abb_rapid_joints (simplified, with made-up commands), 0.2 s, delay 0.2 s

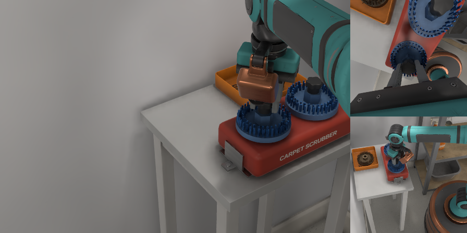R joints 21 -7 108 0 79 -151, 551 -189 127, 0 0 -100, -77 -64 0, 33. Camera -140 375 753, 71 -37 -60, -49 -87 -3
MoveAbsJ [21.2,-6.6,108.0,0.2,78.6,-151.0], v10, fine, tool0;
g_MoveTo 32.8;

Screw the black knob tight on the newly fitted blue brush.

MoveAbsJ [21.2,-6.7,108.1,0.2,78.4,-95.3], v10, fine, tool0;
g_MoveTo 23.7;
